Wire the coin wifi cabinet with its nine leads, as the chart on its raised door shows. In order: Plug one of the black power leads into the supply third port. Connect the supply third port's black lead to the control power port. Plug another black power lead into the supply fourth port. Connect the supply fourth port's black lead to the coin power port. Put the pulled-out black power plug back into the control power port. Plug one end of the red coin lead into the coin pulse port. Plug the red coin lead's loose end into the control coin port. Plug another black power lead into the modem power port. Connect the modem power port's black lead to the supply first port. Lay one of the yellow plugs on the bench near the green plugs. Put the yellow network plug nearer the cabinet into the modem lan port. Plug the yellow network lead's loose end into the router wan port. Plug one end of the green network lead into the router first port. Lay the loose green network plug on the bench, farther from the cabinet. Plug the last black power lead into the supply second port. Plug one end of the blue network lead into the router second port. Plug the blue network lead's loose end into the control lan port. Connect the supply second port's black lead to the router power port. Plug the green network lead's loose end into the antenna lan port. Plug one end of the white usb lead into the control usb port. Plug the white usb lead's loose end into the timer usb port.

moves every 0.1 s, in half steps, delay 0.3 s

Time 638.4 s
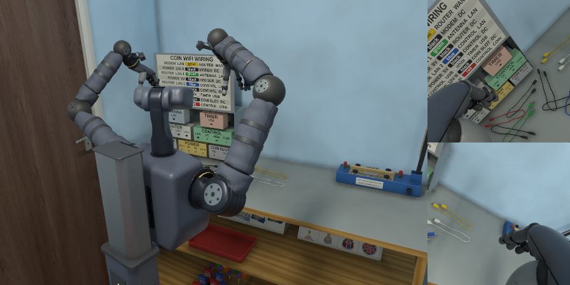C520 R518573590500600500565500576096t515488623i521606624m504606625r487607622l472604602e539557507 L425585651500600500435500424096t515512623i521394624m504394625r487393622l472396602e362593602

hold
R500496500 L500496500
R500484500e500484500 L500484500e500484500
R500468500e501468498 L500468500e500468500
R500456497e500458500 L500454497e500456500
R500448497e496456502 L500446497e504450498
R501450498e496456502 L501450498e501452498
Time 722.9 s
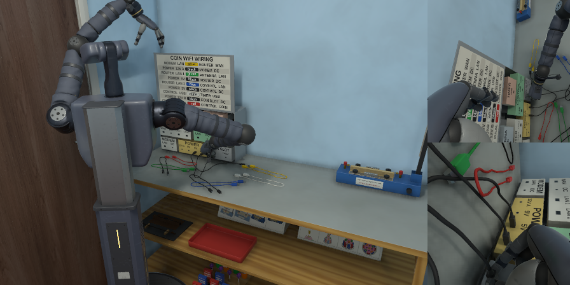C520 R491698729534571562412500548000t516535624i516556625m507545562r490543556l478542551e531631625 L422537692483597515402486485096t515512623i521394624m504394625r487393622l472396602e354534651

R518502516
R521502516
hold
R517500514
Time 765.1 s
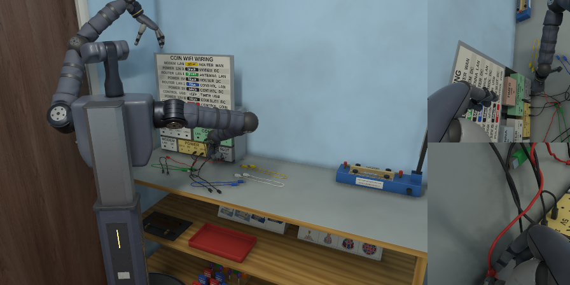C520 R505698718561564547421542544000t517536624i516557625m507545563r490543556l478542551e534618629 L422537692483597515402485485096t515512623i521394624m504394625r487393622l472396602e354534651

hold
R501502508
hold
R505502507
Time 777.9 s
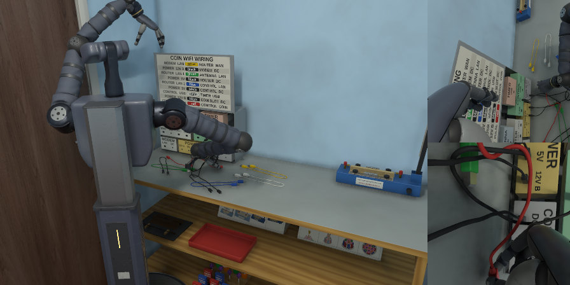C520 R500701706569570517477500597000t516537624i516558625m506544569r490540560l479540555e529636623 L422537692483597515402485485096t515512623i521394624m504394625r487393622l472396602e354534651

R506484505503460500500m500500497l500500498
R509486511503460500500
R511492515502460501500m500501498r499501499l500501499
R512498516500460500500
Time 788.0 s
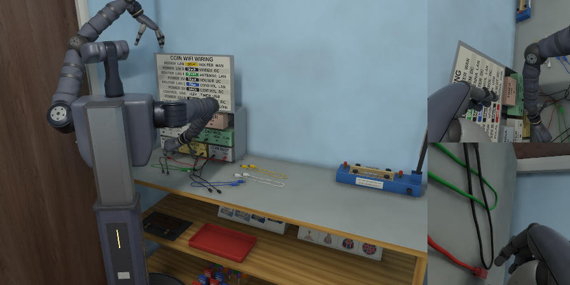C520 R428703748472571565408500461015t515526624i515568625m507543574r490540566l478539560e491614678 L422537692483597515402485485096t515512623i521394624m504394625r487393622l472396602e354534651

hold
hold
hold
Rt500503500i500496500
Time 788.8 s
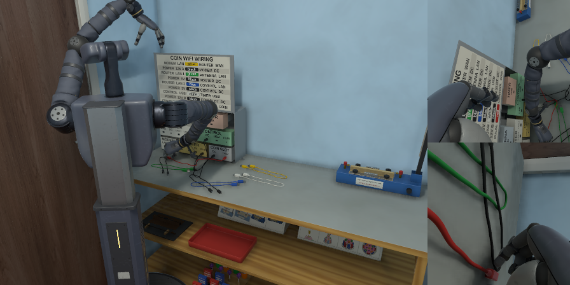C520 R428706749472571565408501460011t515528624i515565625m507543574r490540566l478539560e490616679 L422537692483597515402485485096t515512623i521394624m504394625r487393622l472396602e354534651

Rt499503500i500496500
Rt500503500i501495500
R501498498t500503500i501495500
R500494500t500503500i500495500
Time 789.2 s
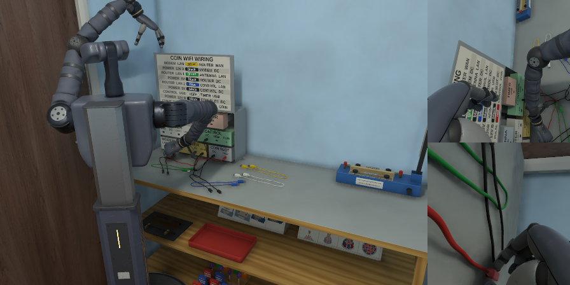C520 R428706749472571565408501460007t515531624i515561625m507543574r490540566l478539560e490616679 L422537692483597515402485485096t515512623i521394624m504394625r487393622l472396602e354534651

R500490500t500501500i500498499
R500480497500508500500t501506498i501494497m500500499r500500499l501500499
R505472494500518500500t501510497i502490496m500500497r500500497l501500497
R515474486502528501500t501512496i502489496
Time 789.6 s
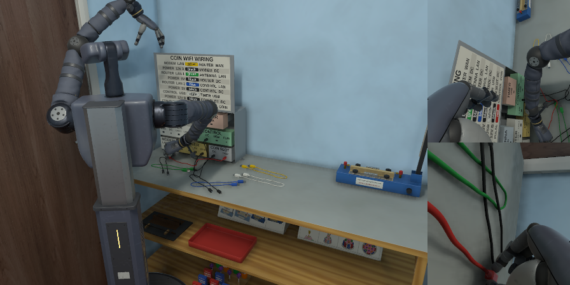C520 R428705749472571565408501460003t515532624i516558626m507543574r490540566l478539560e490615679 L422537692483597515402485485096t515512623i521394624m504394625r487393622l472396602e354534651

R523484477502534501500m500500497r500500497l501500497
R527502475500538500500m500500497r500500497l501501497
R524518478500536500500m500500497
R515524486500526500500m500500497r500500497l500500498
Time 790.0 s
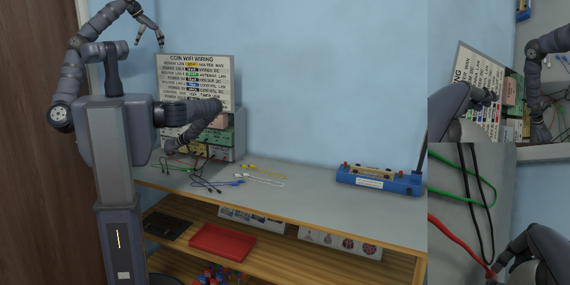C520 R431700746485570569402500478000t515535623i516556625m507543571r490540563l479539557e500613674 L422537692483597515402486485096t515512623i521394624m504394625r487393622l472396602e354534652

R507522495500516500500t501508498m500500497r500500497l500500498
R500516500
R500510500m500500497r500501498l500501498
hold
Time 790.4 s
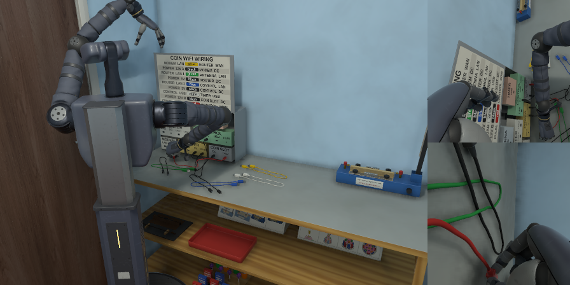C520 R435704743499571571400500498000t515536623i517555624m507544567r490540559l479540554e507623666 L423537692483597515402485485096t515512623i521394624m504394625r487393622l472396602e354534651

hold
Rt501509497i501490497m500501498r499501499l500501499
hold
hold
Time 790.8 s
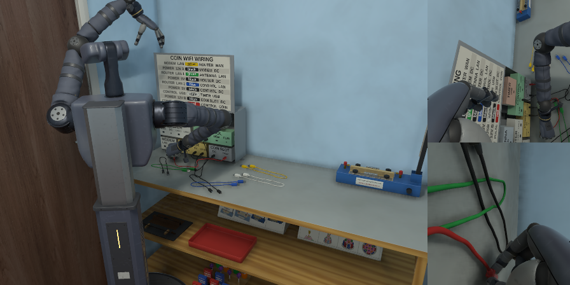C520 R435705743499571571400500499000t515536623i517555624m507544564r491541557l479541552e507625666 L422537692483597515402485485096t515512623i521394624m504394625r487393622l472396602e354534651

Rt501510497i502489496r500502499
hold
Rt501507498i502491497r500501500
Rt500503499i500497499r500499500
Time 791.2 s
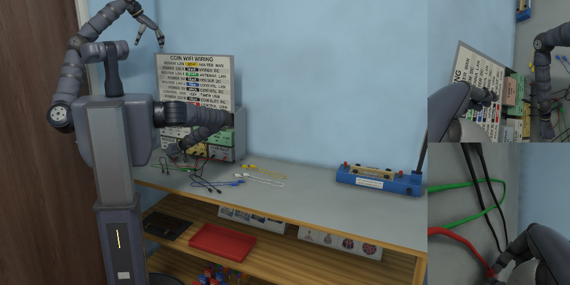C520 R435705743499571571400500499000t515536623i516555625m507545563r490542556l478541551e507625666 L422537692483597515402485485096t515512623i521394624m504394625r487393622l472396602e354534651

Rt500499500i500501500
Rt500499500i499502500r500499500
Rt500498500i500502500
Rt500497500i499503500
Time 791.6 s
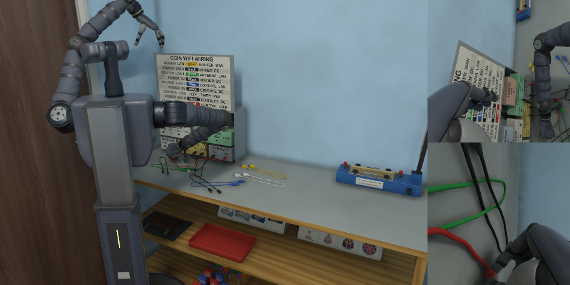C520 R435705743499571571400500499002t515534624i516557626m507545563r490542556l478541551e507625666 L422537692483597515402485485096t515512623i521394624m504394625r487393622l472396602e354534651

Rt500493500i499508499m500499505r500499504l500500503
Ri499507500l500499503
Rt500497501m499499508r500499507l501498506
hold
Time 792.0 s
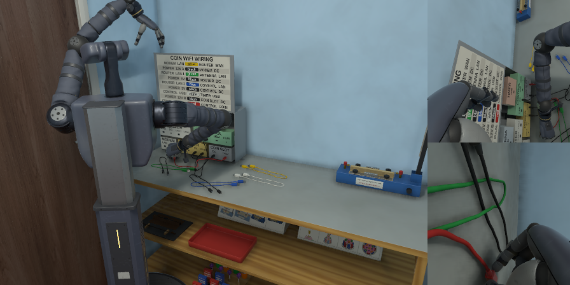C520 R435705743499571571400500499007t515530624i515561625m507544564r490541557l478541552e507625666 L422537692483597515402485485096t515512623i521394624m504394625r487393622l472396602e354534651

Rm499501504r500500504l500500503
R498494499m500500502r500500502l500500502
R500484497m500500502r500500502l500500502
R501462496m500500502
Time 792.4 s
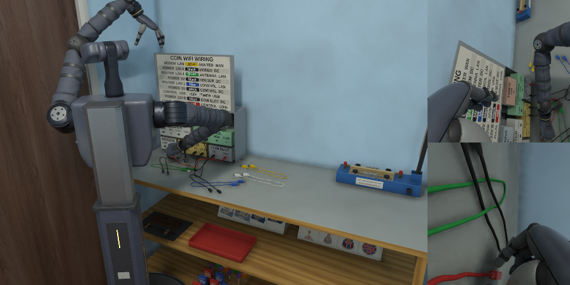C520 R435705743499571571400500499013t515527625i515567626m506543572r490540564l479540558e507625666 L422537692483597515402485485096t515512623i521394624m504394625r487393622l472396602e354534651

R500442494
R500432494
R499438492m500500501
R500466494
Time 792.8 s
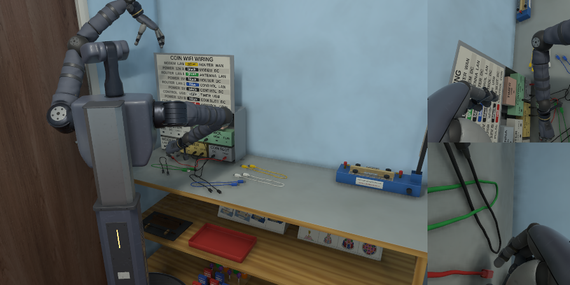C520 R435698742499570571400500499013t515527625i515567626m506543573r490540566l479539559e509619666 L422537692483597515402485485096t515512623i521394624m504394625r487393622l472396602e354534651

R500496497
hold
hold
hold
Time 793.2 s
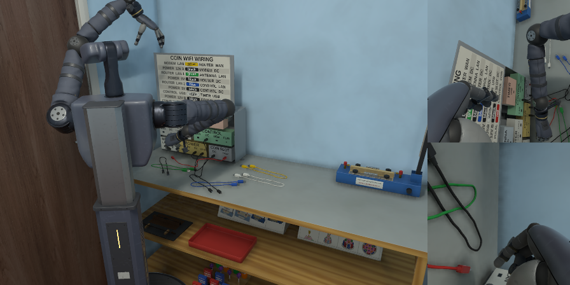C520 R435690741500571571400500499013t515527625i515567626m506543574r490540566l479539559e511612666 L422537692483597515402485485096t515512623i521394624m504394625r487393622l472396602e354534651

hold
R497508503500498500500t500498500i500501500
R498516509500496500500
R496534517500490500500i500501500
R495548524500486500500
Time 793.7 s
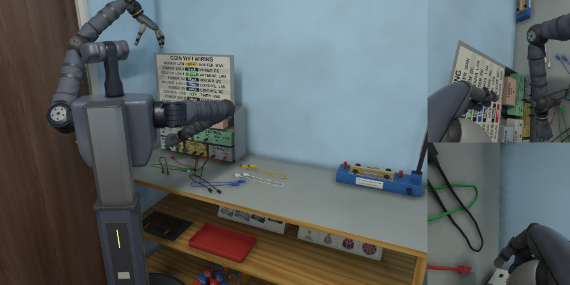C520 R435691741499571571400500499013t515527625i515567626m506543574r490540566l479539559e510613666 L422537692483597515402485485096t515512623i521394624m504394625r487393622l472396602e354534651

R493552523500486500500
R494546519500486500500
R498534511500490500500
R500524506500494500500
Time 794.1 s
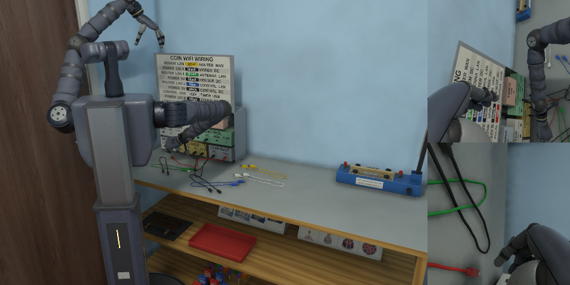C520 R434699745494571571400500491015t515525625i515568626m506543574r490540566l479539559e504615671 L422537692483597515402485485096t515512623i521394624m504394625r487393622l472396602e354534651

R500514503500496500500
R500506503
R499502502
hold
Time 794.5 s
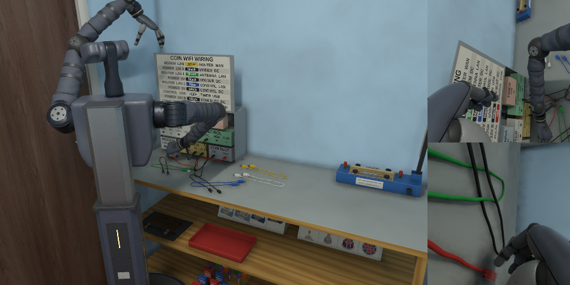C520 R433706747489571570401500484015t515525625i515568626m506543574r490540566l479539559e499618673 L422537692483597515402485485096t515512623i521394624m504394625r487393622l472396602e354534651

hold
hold
R501500498500498500500t500506500i500494500
hold
R500500500502498501500t500506500i500494500
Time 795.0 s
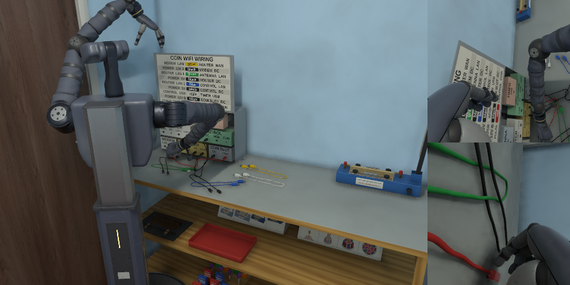C520 R433706748489571570401500484015t515525625i515568626m506543574r490540566l479539559e499618673 L422537692483597515402485485096t515512623i521394624m504394625r487393622l472396602e354534651

Rt500506500i501493500
Rt500505500i501494500
Rt500505500i501493500
Rt501506498i501493498
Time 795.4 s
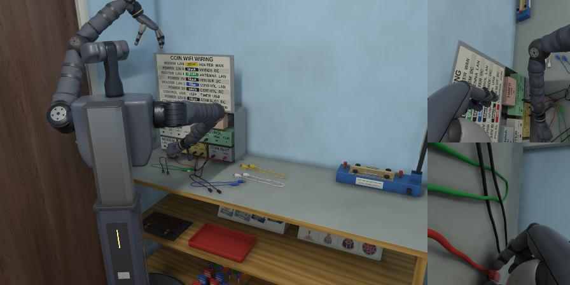C520 R433706748487570570402500482005t515532625i515561626m506543574r490540566l479539559e499619673 L422537692483597515402485485096t515512623i521394624m504394625r487393622l472396602e354534651

R500500500t502516494i503483493m500500498r500500498l500500498
R500492500t502521491i504479490m500500497r500500497
R500478500t501513496i502487495m500500497l501500497
R501452496498504499500t501511496m500500497r500500497
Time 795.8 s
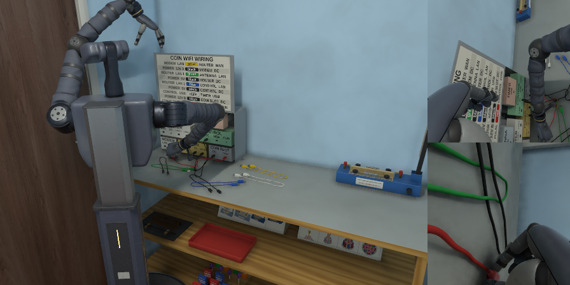C520 R433706748487570570402500482000t515535624i516558626m506543574r490540566l479539559e499619673 L422537692483597515402485485096t515512623i521394624m504394625r487393622l472396602e354534651

R506430487500510497500i500486495m500500497r500500497l501501498
R518416470501516496500m500500497r500500497l500500498
R531412452501522496500
R541418438500524494500i502487495m500500497r500500497l500500498
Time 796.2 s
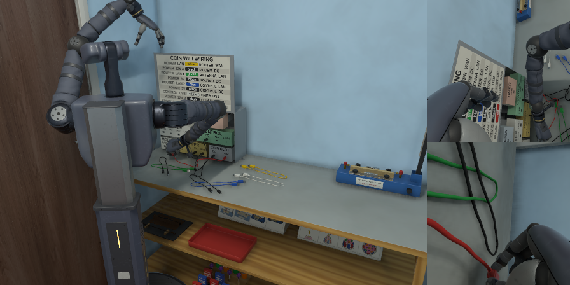C520 R434697747490570570401501486000t515535624i516558626m506543570r490540562l479540556e503611672 L422537692483597515402485485096t515512623i521394624m504394625r487393622l472396602e354534651

R546428429501524493500t502515495i503484494m500500497l500501498
R549434426499524492500t502518494i503482492m500500497r500501497l500501498
R550438424499524492500t502520493i503479491m500500497l500501498
R556442427498524490500t502523491i504477489m500501498
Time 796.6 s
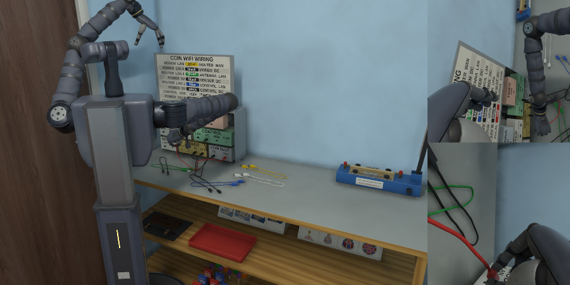C520 R442680734505570571400505503000t515535624i516557626m506544566r490540559l479540553e518603660 L423537692483597515402485485096t515512623i521394624m504394625r487393622l472396602e354534651

R566450430496524489500t503525490i502474487r499501499l500501499
R578462438496522486500t506524489i497473485m500501499
R590476448495522485500t510524489i502473486r500502499
R599490462495520485500t511525489
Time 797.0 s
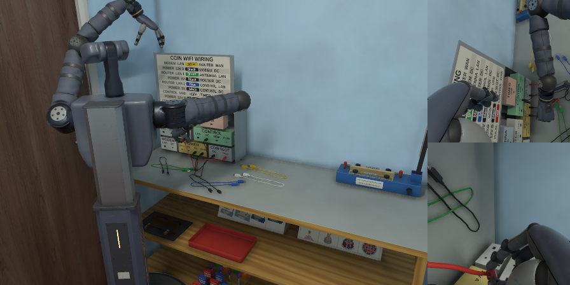C520 R455667718523569568403512520000t511537623i519557626m506544563r490541557l478541551e530597644 L422537692483597515402486485096t515512623i521394624m504394625r487393622l472396602e354534652

R607504474493520483500
R608514485492520482500t507523491i504477489
R609522494492518482500t503525489i504475488r499501500
R603528507492516482500t501523490i505477489
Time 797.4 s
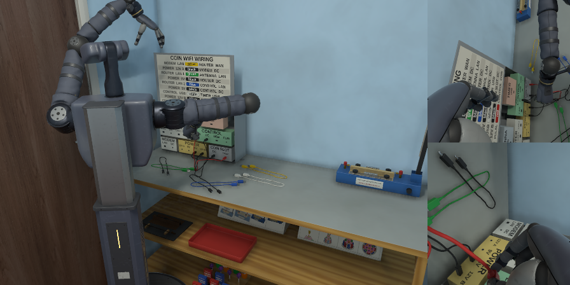C520 R477664709540568561409523534000t517536624i517556625m506545563r490543556l478542551e537598625 L422537692483597515402485485096t515512623i521394624m504394625r487393622l472396602e354534652

R595534519490516481500t499515495i503485494
R569534531492512485500t499513496i502487495
R542532537494508489500t499515495i503484494
R522524530t500519493i504481492
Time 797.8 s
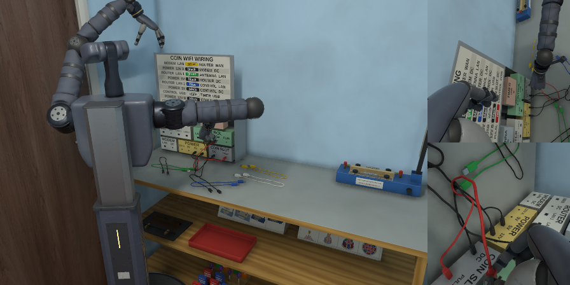C520 R500670710556565551418537543000t519536624i516557625m506545563r490543556l478542551e539599619 L423537692483597515402485485096t515512623i521394624m504394625r487393622l472396602e354534651

R510514516t500522491i504478490
R503504505t500519493i501479491
Rt502510497i495486494
Rt505510497i500487495
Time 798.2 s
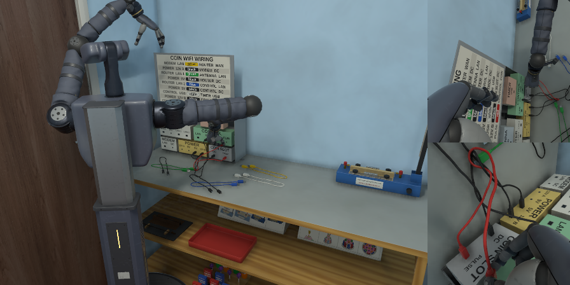C520 R506675716561564547421542544000t515537624i523557626m506545563r490543556l478542551e537599625 L422537692483597515402485485096t515512623i521394624m504394625r487393622l472396602e354534651

hold
Rt502512496
hold
hold
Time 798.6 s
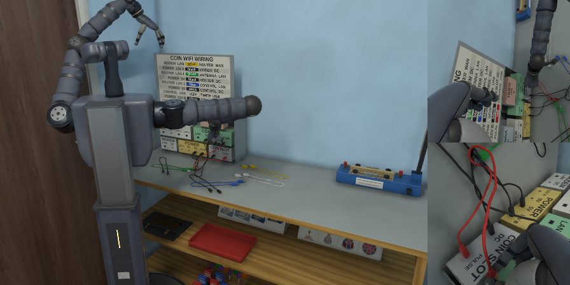C520 R506675716561564547421542545001t517535624i516557626m506545563r490543556l478542551e537599625 L422537692483597515402485485096t515512623i521394624m504394625r487393622l472396602e354534651

R502500507
R501502514e498504511
R502502515e498504511
R504500511e499502507
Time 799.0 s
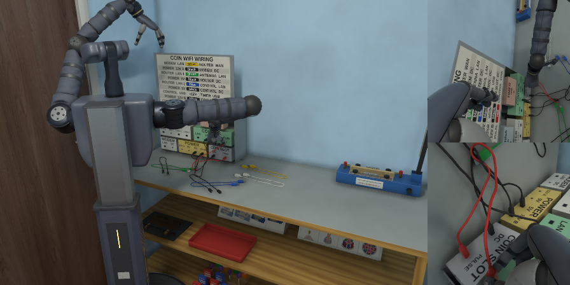C520 R506675716561564547421542545001t517535624i516557626m506545563r490543556l478542551e537599626 L422537692483597515402485485096t515512623i521394624m504394625r487393622l472396602e354534651

R503498508t499511496e500498506
R502500504e500500506
R500502506t499514495i503484494e499500507
R499504507t499517494i503482492e499500507
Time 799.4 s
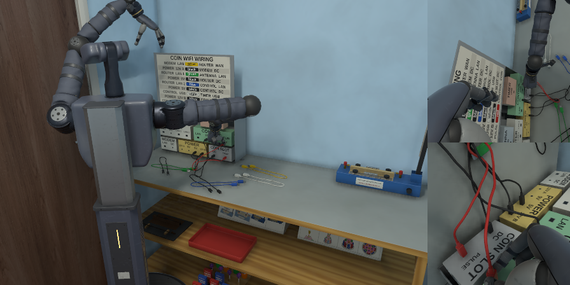C520 R507675719561564547421542544000t518535624i516557626m506545563r490543556l478542551e537599628 L422537692483597515402485485096t515512623i521394624m504394625r487393622l472396602e354534651

R503502505t499520493i504479491e502500501
R510500501t500522491i505477489e502502494
R514496499t499525490i505474488
R514494499t500526489i506473487
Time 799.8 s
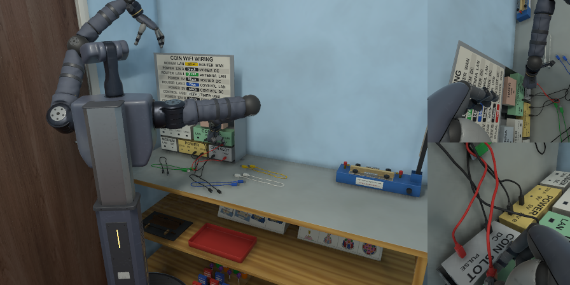C520 R506676719561564547421542545000t518536624i516557625m506545563r490543556l478542551e537599628 L422537692483597515402485485096t515512623i521394624m504394625r487393622l472396602e354534651

R509494505
R505496510
R505500510
R511502509
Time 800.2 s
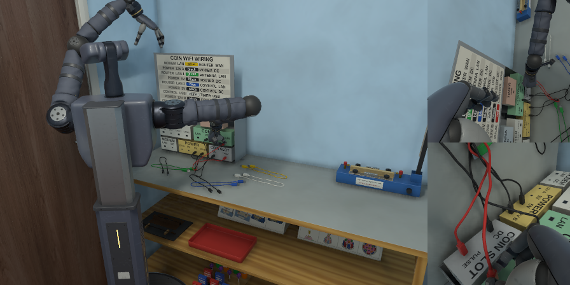C520 R507675718560564547421542544000t516536624i516556625m506545563r490543556l478542551e537599626 L422537692483597515402486485096t515512623i521394624m504394625r487393622l472396602e354534651

hold
hold
hold
R504502501
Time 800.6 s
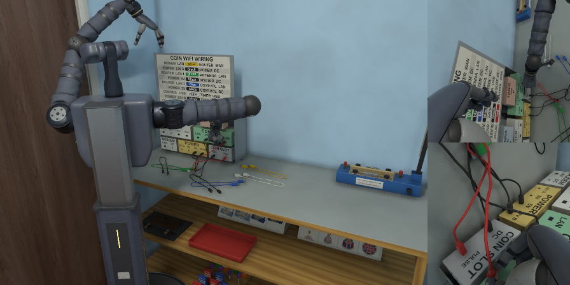C520 R507675718560565547421542544000t516536624i516556625m506545563r490543556l478542551e537599627 L422537691483597515402486485096t515512623i521394624m504394625r487393622l472396602e354534651

R500502497
R498502493
R495500490
R494500489t501519493i504480491
R494500492t500511496i502488495r500500499
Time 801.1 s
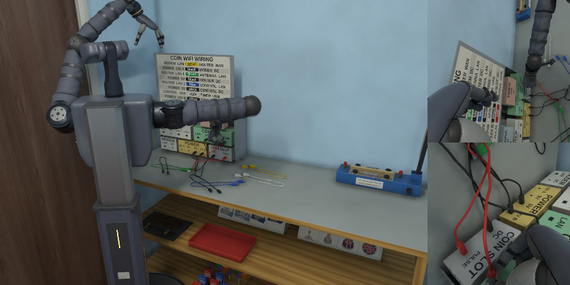C520 R507675718561564547421542544000t515536624i516556625m506545563r490543556l478542551e537599626 L423537692483597515402485485096t515512623i521394624m504394625r487393622l472396602e354534651

hold
hold
hold
hold
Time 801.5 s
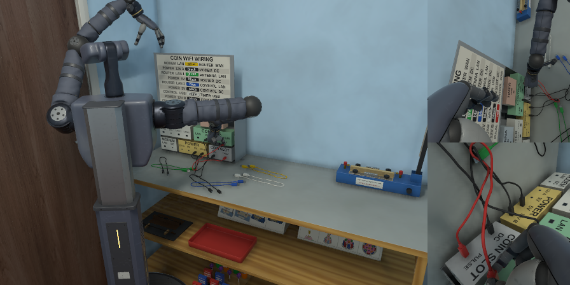C520 R506675716561564547421542545001t515535624i516557625m506545563r490543556l478542551e537600625 L422537692483597515402485485096t515512623i521394624m504394625r487393622l472396602e354534651

R502498507
R504498514
R505498512
R503500505
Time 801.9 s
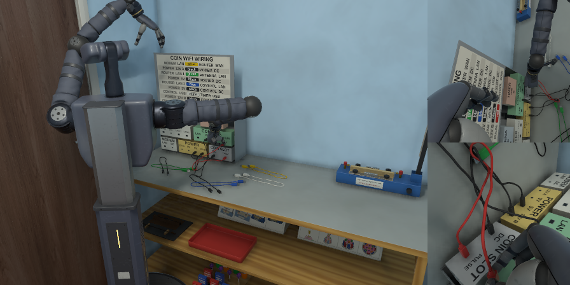C520 R506675716561564547421542545001t515535624i516557625m506545563r490543555l478542551e537600626 L423537692483597515402485485096t515512623i521394624m504394625r487393622l472396602e354534651

R507496501
R508496499t501515495i503485494
R503502500t501513496i502487495
R496508505t501512497i502488496
